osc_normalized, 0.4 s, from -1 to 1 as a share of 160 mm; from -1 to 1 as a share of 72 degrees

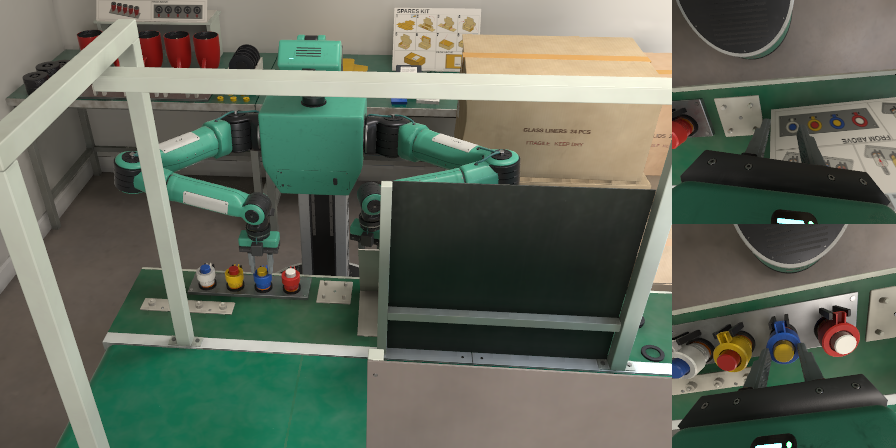R 468 -113 83, 1 -1 -100, 0 100 -1, 40. L 441 203 113, 0 0 -100, 25 97 0, 40. Base. Camera 1988 273 1293, -82 -9 -56, -10 100 -2

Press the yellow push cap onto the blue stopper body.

[-0.002, 0.000, 0.046, 0.000, 0.000, 0.000, 0.28, 0.000, 0.000, 0.000, 0.000, 0.000, 0.000, 0.28, 0.000, 0.000, 0.000]
